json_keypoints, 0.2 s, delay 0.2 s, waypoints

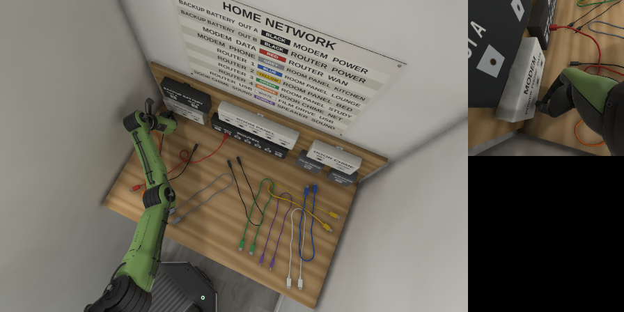R 528 -659 869, 55 -48 -69, -84 -27 -48, 0, tips 17 35 124, 16 56 126, 7 45 62, -10 44 56. Base. Camera -65 -444 2063, 22 -22 -95, -71 -70 -1
{"arm": {"points": [462.6, -601.9, 951.4, 536.4, -656.3, 873.4, 519.6, -661.6, 863.8], "thumb": [16.6, 35.4, 124.5], "index": [16.0, 55.9, 125.6], "middle": [6.6, 45.0, 62.2], "ring": [-10.1, 43.7, 55.5]}, "base": [0.0, 0.0, 0.000]}

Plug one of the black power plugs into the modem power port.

{"arm": {"points": [465.4, -607.3, 951.4, 540.1, -661.7, 874.2, 523.5, -667.0, 864.5], "thumb": [21.6, 73.4, 104.5], "index": [24.0, 17.8, 102.6], "ring": [-10.0, 43.3, 55.5]}}
